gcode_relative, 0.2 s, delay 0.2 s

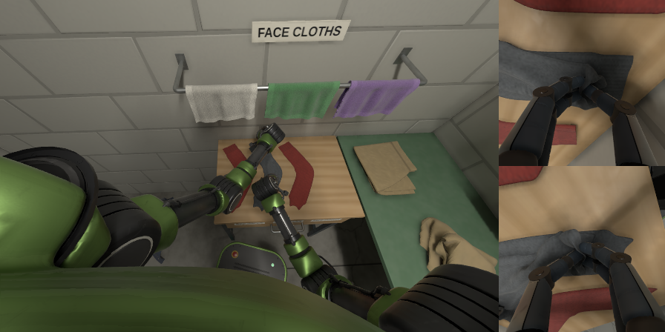R 420 5 825, 0 0 -100, -97 23 0, 0, tips 0 -7 145, 12 5 146, -12 5 146. L 660 80 825, 0 0 -100, 75 66 0, 0, tips 0 9 145, 12 -5 147, -12 -3 146. Base. Head 14 60. Camera 98 16 1637, 48 12 -87, 24 -97 0

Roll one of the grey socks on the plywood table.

T1 G91 G1 X-1.5 Y3.9 Z4.8 A1.0 B0.2 C0.0 S0.0
T2 G91 G1 X-1.8 Y2.6 Z4.7 A-0.1 B0.5 C0.0 S0.2
